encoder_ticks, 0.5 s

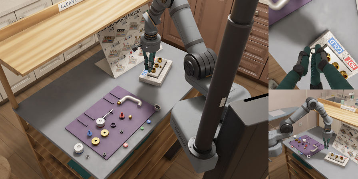R joints -17 9 45 104 -9 37 41, 582 98 124, -1 0 -100, 67 74 -1, 14. Torso joints 886. Base. Camera -472 540 1072, 68 -23 -70, -32 -95 0
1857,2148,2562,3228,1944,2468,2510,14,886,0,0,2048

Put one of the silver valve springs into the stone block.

1992,2121,2733,2834,1866,2725,2334,0,886,0,0,2048
